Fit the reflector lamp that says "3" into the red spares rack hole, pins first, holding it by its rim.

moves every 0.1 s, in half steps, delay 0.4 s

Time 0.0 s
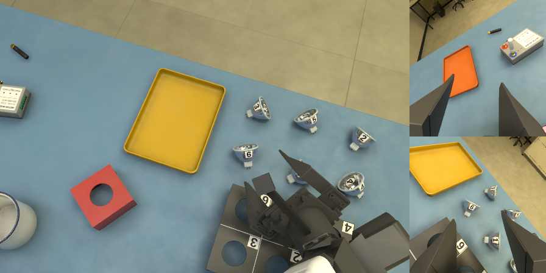C568 R528636290482558580561443555075 L371636316523553582558560445075

hold
R501502504497496497500
R501502510492488492500
R504504524486480485500
R508504539480470476500
R515502550476466471500
R518506555475464467500
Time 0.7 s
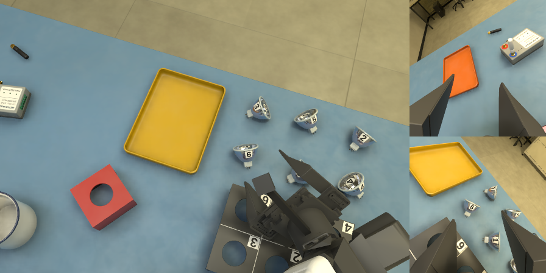C568 R528636290482558579561443555075 L372636316523553582558560445075

R519514559473464466500
R519520559471462466500
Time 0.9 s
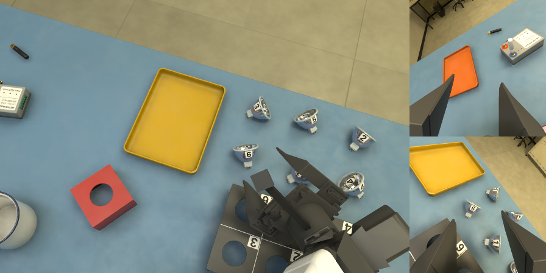C568 R527636293477561576555444562075 L372636316523553582558560445075

R520524561471462466500
R520526561471462466500
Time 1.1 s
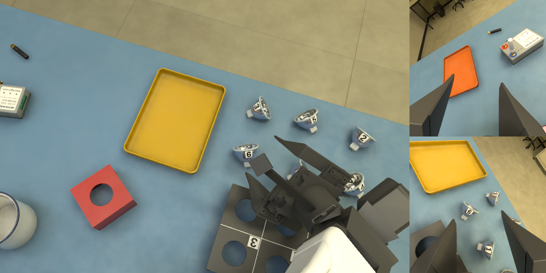C568 R528635296475564573548443567075 L372636316523553582558560445075

R517528560468460465500
R517530558468460465500
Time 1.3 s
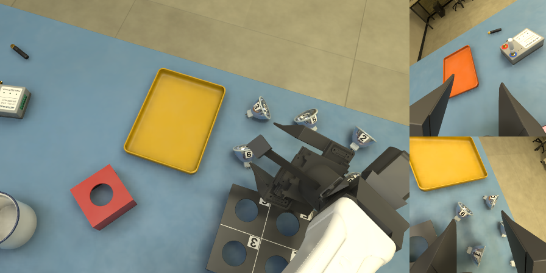C568 R529635302473571566534443575075 L372636316523553582558560445075

R516532554466458465500
R515536550466458465500
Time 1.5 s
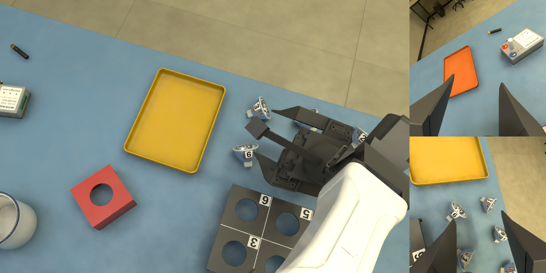C568 R530636307473574561526445579075 L372636316523553582558560445075

R517540541464456464500
R517542533462454464500
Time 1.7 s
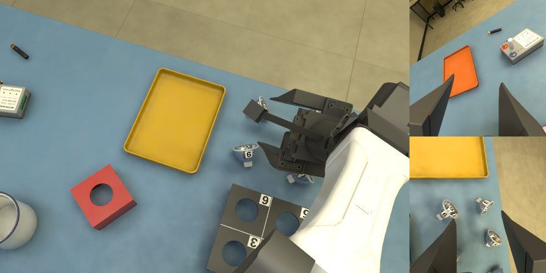C568 R531637314473581553511448585075 L372636316523553582558560445075

R518544520460454463500
R521546509460454463500
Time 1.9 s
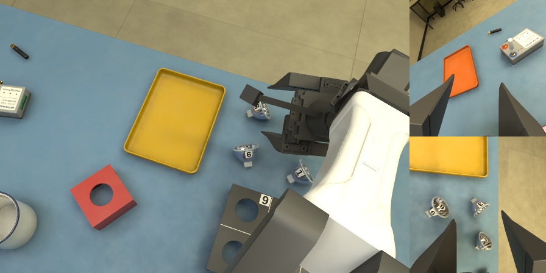C568 R532638319475585546499452588075 L372636316523553582558560445075

R515544502465460468500
R509538502474470478500
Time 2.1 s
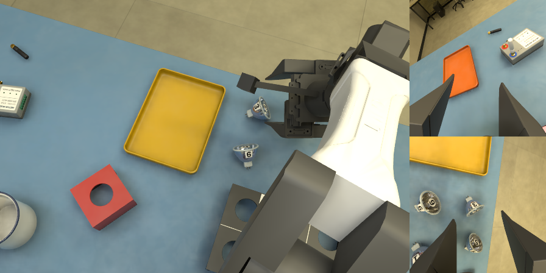C568 R533639323477588541490456589075 L372636316523553582558560445075

R504530499480480486500
R502522500
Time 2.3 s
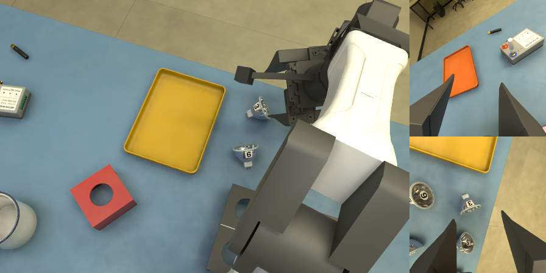C568 R534642328482593531474465590075 L372636316523553582558560445075

hold
hold
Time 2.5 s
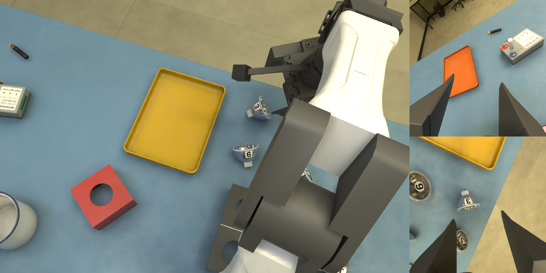C568 R535644329485596526467471590075 L372636316523553582558560445075

R503514497
R506538499500496500500
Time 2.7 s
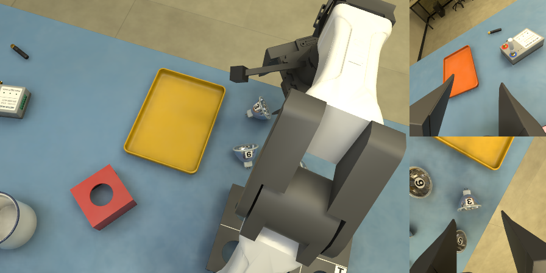C568 R535646329487597522462475589075 L371636316523553582558560445075

R510562499505496503500
R510580498
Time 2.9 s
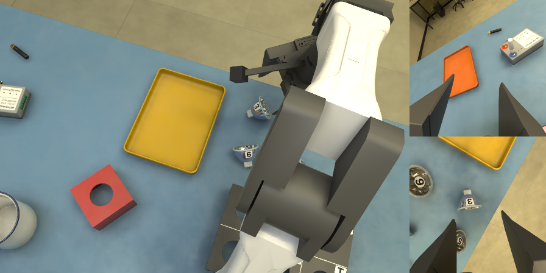C568 R535646329487597521461476589075 L371636316523553582558560445075

R505586495501498506500
R504570499501498506500
R503554503501500506500
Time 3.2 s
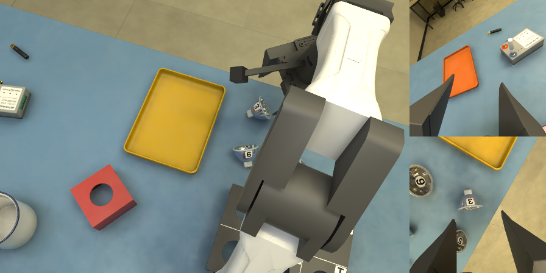C568 R535646329487597520461476589075 L372636316523553582558560445075

R500542500500500506500
R497532497
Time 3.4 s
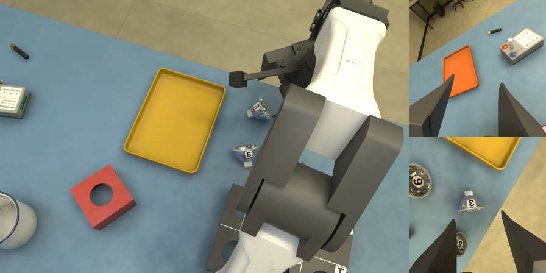C568 R535652327487597520461476589075 L371636316523553582558560445075

hold
hold
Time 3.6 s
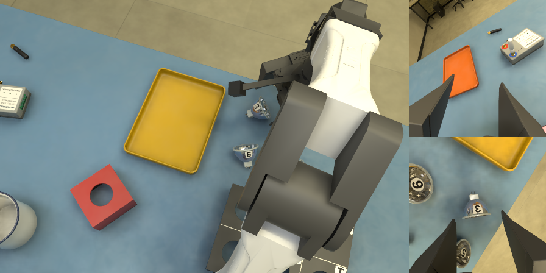C568 R536655327486597520461476589075 L372636316523553582558560445075

hold
hold
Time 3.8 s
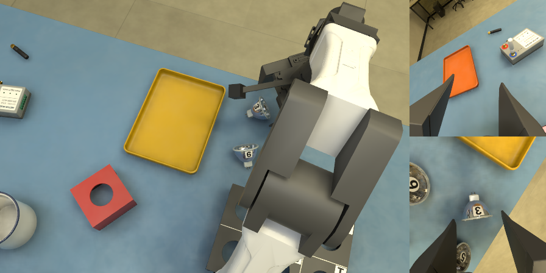C568 R536657328486597520461476589075 L372636316523553582558560445075

R497522495498498507472
hold
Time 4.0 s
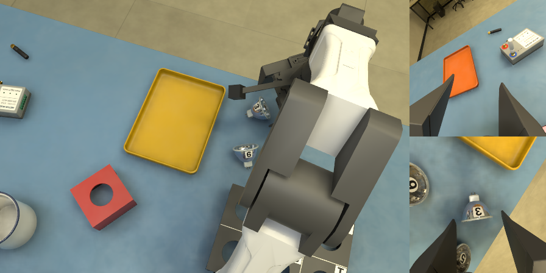C568 R536657328486597520461476589075 L372636316523553582558560445075

hold
hold
hold
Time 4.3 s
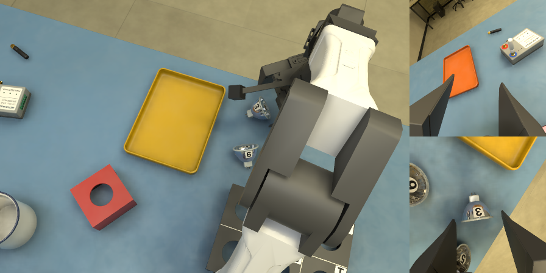C568 R536657328486597520461476589075 L371636316523553582558560445075

hold
R500478498503494497500
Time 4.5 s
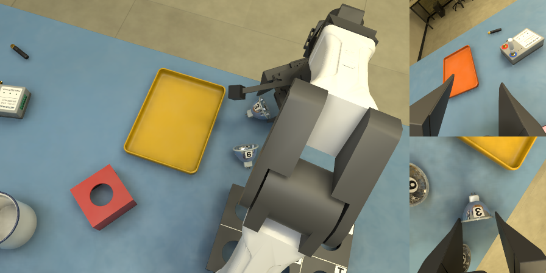C568 R536657328486597521461476589049 L371636316523553582558560445075

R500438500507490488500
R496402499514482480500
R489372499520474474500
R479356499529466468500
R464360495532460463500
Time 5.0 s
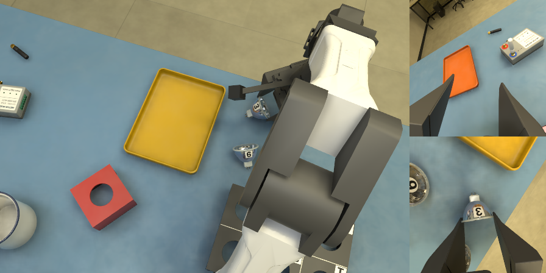C568 R536657327486597520460476588049 L371636316523553582558560445075

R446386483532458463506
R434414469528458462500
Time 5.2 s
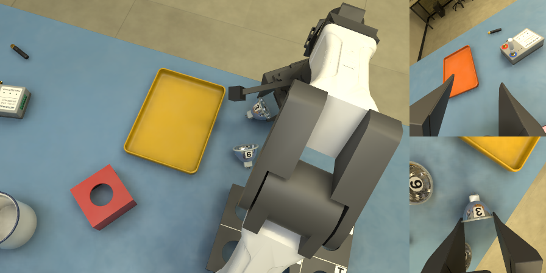C568 R535653327488597521456476587049 L372636316523553582558560445075

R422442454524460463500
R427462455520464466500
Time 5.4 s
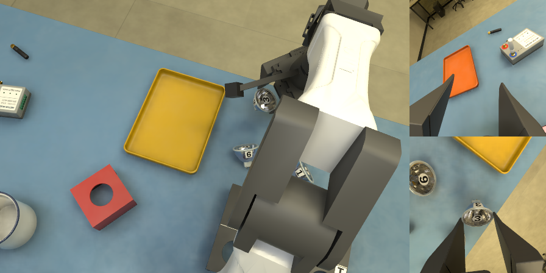C568 R534645327492596527450473582050 L371636316523553582558560445075

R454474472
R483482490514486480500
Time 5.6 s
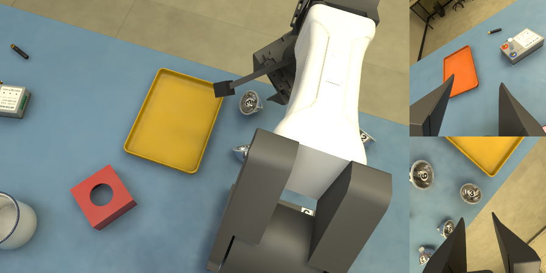C568 R529635328497593536440470574046 L371636316523553582558560445075

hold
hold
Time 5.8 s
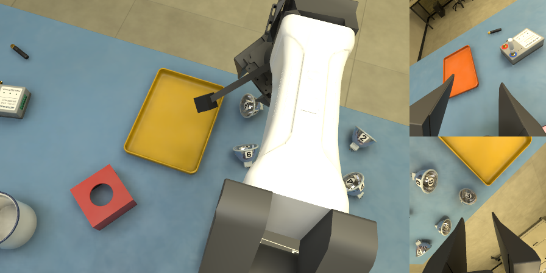C568 R520631322499592540429471564046 L372636316523553582558560445075

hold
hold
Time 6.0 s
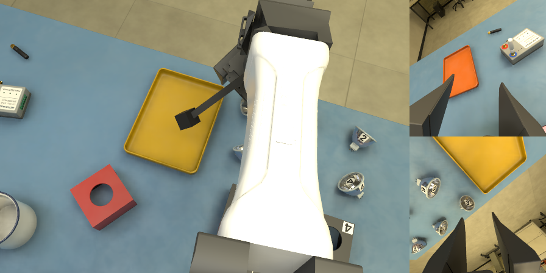C568 R517629320500591542425472559046 L372636316523553582558560445075

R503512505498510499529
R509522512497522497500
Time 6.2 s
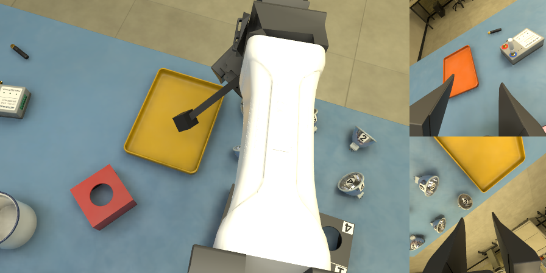C568 R517629321502590544424473559046 L371636316523553582558560445075

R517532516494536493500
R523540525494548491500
